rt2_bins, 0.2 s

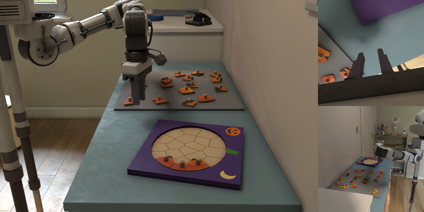R 528 -239 861, 1 0 -100, -59 -81 0, 32. Base. Camera 342 -1174 1229, 24 89 -38, 96 -26 -1

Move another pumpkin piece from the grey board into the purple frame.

0 127 167 128 127 129 88 182 128 128 128
